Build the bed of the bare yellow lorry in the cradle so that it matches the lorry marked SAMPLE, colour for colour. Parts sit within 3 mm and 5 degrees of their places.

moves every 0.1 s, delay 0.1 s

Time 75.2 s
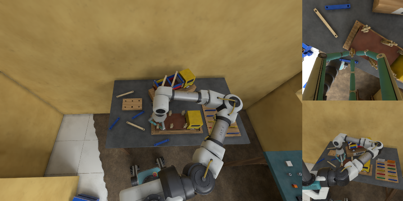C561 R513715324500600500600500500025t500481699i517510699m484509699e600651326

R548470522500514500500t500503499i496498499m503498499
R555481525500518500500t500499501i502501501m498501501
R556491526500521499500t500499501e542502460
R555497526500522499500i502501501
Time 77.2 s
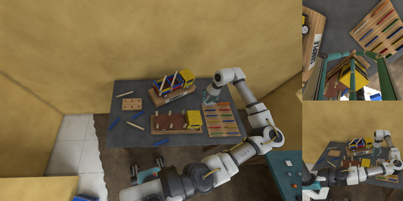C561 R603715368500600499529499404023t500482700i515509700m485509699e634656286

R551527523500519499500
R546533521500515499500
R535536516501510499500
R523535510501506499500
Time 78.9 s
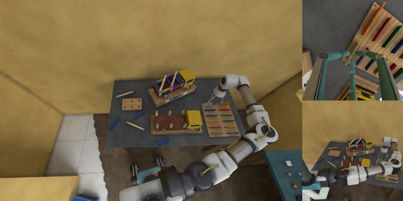C561 R624740378500600499503499400022t500483700i515509700m485509699e632660289

R499506499t500506500i496497500m504498500
Rt500506500i495498500m504497500
Rt500506500i495498500m504497500
Rt500500499i495497500m504497500
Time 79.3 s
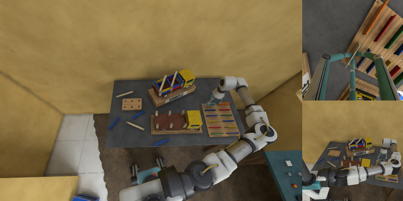C561 R624744378500600499503499400009t500491700i510506700m490506699e632660289

Ri495496499m500500499
Rt500500499i495496499
Rt500508498i497497498m504497498
Rt500513496i493494496m511493496
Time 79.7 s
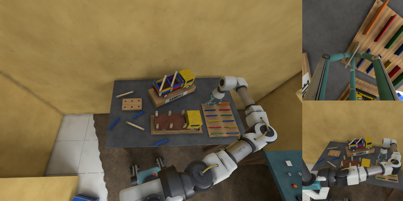C561 R624744378500600499503499400005t500490699i505504700m491505699e632660289

Rt500515495i490492494m514491495
Ri489490494m511491495
Rt500512496
hold
Rm509491496
hold
Ri490489495
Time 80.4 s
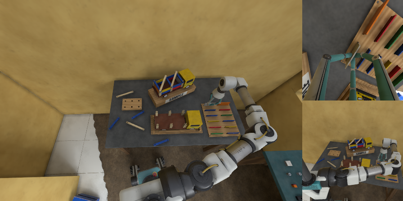C561 R624744378500600499503499400001t500492699i504504699m495504698e632660289

hold
hold
R500492498
R500484498i491489494m509490495
R498468498500498500500
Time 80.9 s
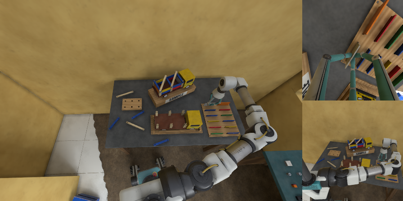C561 R624743378500600499503499400001t500492699i504504699m495504698e632660289

R495456497500495500500
R491448494500488500500
R487447491500483500500
R484453489500479500500
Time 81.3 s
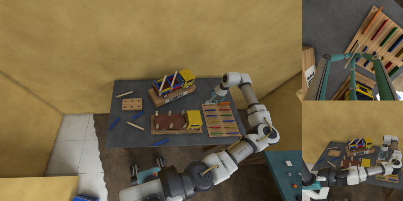C561 R623731377500600499509499400001t500492700i504503699m495504698e633658288

R481460487499478500500i492489496m508490496
R478466486499477500500
R476470484500477500500
R474473483500477501500
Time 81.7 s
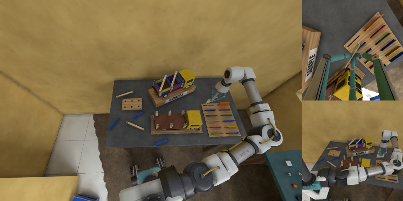C561 R618717374500600499534499406001t500492700i504503699m495503698e633656287

R472477481500477501500
R470480481500477501500
R469483479500477500500
R468485479500477500500
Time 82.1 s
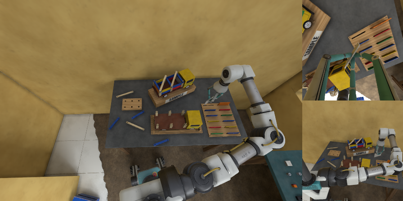C561 R609709368500600500558500419001t500491700i504503699m495503698e634655285

R467487478500477500500i493489495m507490496
R467490479499477501500
R466492478499477501500
R466493478499477501500
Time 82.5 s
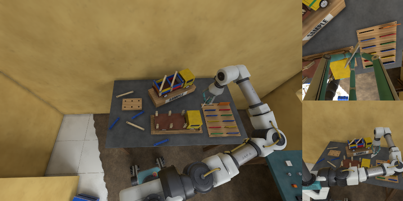C561 R598705361500600500578500437001t500491700i504503699m495503698e635655284

R466493478500477501500
R466494478500477501500
R466495478500477501500
R466495478500477501500
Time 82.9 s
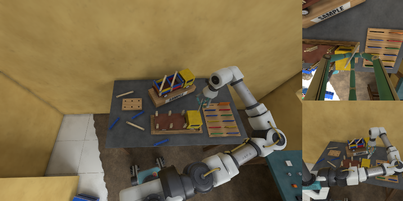C561 R587703354499600500592501461001t500491700i504503699m495503698e635655284

R465495477500477501500
R462496475500478500500
R459497473500479500500e497497507
R459501474500484500500
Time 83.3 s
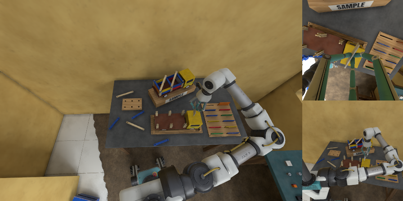C561 R575702347499600500599501487001t500491700i504503699m495503698e634655286

R464504477500489501500
R475508483
R486509490
R494507495
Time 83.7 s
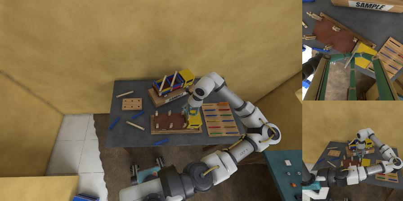C561 R563704340499600500600501503001t500491700i504503699m495503698e632655290

hold
hold
hold
hold
R500500499500500502500
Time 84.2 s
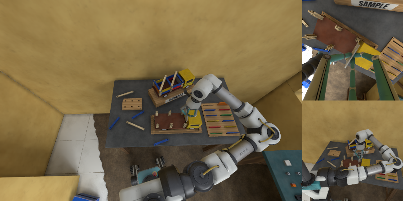C561 R561706339498600500600502503001t500491700i504503699m495503698e632656290

R501501499500500504500
R502503498
R501504498
R500505499
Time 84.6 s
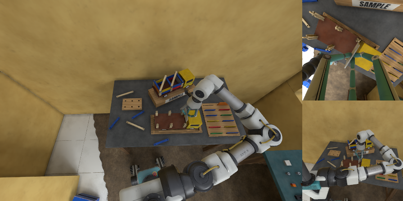C561 R562707339495600500600505503001t500491700i504503699m495503698e634656288

R499506499
R499506499
R499505498
R499505499
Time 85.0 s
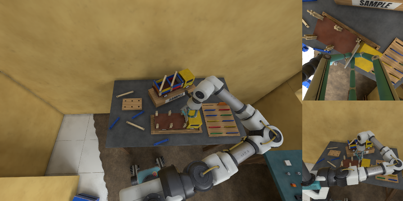C561 R562709339495600499600505503001t500491700i504503699m495503698e634656287

R499505499
R499505499m506490496
R499505498
R499505498
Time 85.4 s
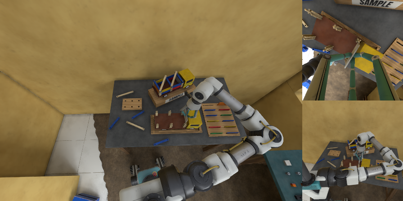C561 R562711339495600500600505503001t500491700i504503699m495503698e634656286

R499506498
R499505499
R499505499
R499505499
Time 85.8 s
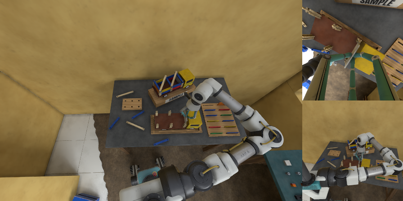C561 R562714339495600499600505503001t500491700i504503699m494503698e634657286

R499505499
hold
hold
hold
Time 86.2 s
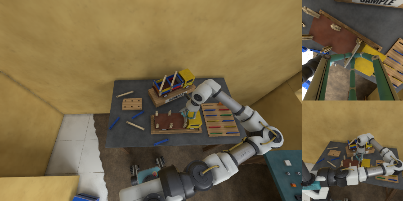C561 R562716339495600500600505503001t500491700i504503699m494503698e634657286

hold
R499505499
R499512499499499500500
R499521499
R499525499t500510496i495492497m504492497
